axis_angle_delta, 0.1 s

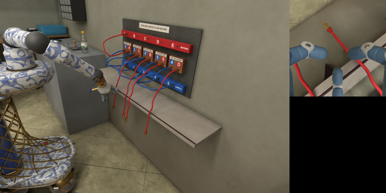R 499 -226 755, 46 39 -80, 65 46 60, 36, tips 0 -26 133, 22 13 133, -23 13 132. Base. Camera 14 -1224 1314, 56 69 -46, 79 -61 4

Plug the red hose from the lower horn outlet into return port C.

position: -0.2 -0.7 -4.5; rotation: -0.52 0.07 0.85 4.7; gripper: 3.6; thumb: 0.0 0.0 0.0; index: -0.1 0.0 -0.1; middle: 0.0 0.0 0.0
base: 0.0 0.0 0.0
